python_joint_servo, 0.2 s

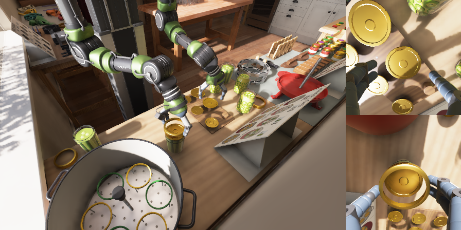R joints -20 -5 105 -7 -60 -169, 480 -89 154, 0 0 -100, -98 -18 0, 83, tips 0 -49 145, 12 51 147, -12 51 146. L joints -8 -18 103 -34 -62 -120, 391 231 77, 0 0 -100, 75 67 0, 95, tips 0 57 145, 12 -56 147, -12 -55 147. Torso joints 792. Base. Camera 787 -332 641, -54 41 -73, 62 79 -2
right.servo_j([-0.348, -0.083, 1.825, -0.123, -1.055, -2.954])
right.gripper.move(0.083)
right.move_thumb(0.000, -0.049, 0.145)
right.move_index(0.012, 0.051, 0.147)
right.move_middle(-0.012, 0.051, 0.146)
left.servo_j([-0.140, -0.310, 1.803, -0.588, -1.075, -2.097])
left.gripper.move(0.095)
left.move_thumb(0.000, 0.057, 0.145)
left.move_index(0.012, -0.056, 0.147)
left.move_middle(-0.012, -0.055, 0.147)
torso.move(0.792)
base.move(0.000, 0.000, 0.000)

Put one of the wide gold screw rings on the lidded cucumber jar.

right.servo_j([-0.344, -0.080, 1.776, -0.124, -1.010, -2.951])
right.gripper.move(0.068)
right.move_thumb(0.000, -0.016, 0.139)
right.move_index(0.012, 0.023, 0.144)
right.move_middle(-0.012, 0.021, 0.143)
left.gripper.move(0.096)
left.move_index(0.012, -0.057, 0.147)
left.move_middle(-0.012, -0.056, 0.147)
